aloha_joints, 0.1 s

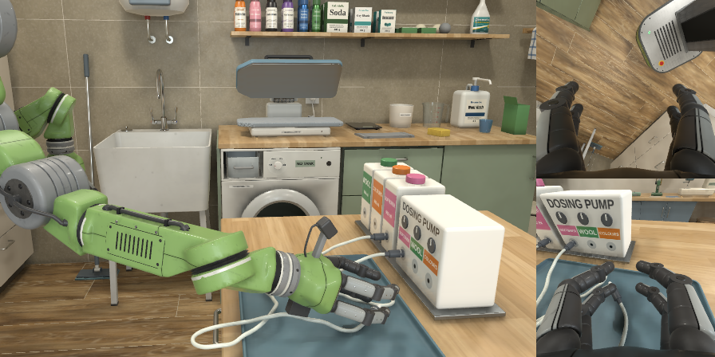R joints 94 -5 55 37 80 -54 29, 199 -818 64, 60 -72 -34, -77 -64 0, 29, tips 18 -23 147, 18 23 147, -18 22 146, -18 -22 146. L joints -40 -8 45 80 107 163 116, 385 -57 35, 0 0 -100, -86 51 0, 126, tips 18 74 147, 18 -74 147, -18 -74 147, -18 74 147. Torso joints 748. Base. Camera -430 -879 400, 91 34 -26, 35 -94 1
[-0.693, -0.132, 0.790, 1.398, 1.868, 2.840, 2.019, 1.00, 0.018, 0.074, 0.147, 0.018, -0.074, 0.147, -0.018, -0.074, 0.147, -0.018, 0.074, 0.147, 1.645, -0.090, 0.960, 0.638, 1.393, -0.934, 0.504, 0.23, 0.018, -0.023, 0.147, 0.018, 0.023, 0.147, -0.018, 0.022, 0.146, -0.018, -0.022, 0.146, 0.748, 0.000, 0.000, 0.000]

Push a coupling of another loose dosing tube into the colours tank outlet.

[-0.692, -0.133, 0.790, 1.399, 1.868, 2.840, 2.018, 1.00, 0.018, 0.074, 0.147, 0.018, -0.074, 0.147, -0.018, -0.074, 0.147, -0.018, 0.074, 0.147, 1.685, 0.055, 0.875, 0.561, 1.513, -1.136, 0.455, 0.23, 0.018, -0.023, 0.147, 0.018, 0.022, 0.147, -0.018, 0.023, 0.146, -0.018, -0.023, 0.146, 0.748, 0.000, 0.000, 0.000]
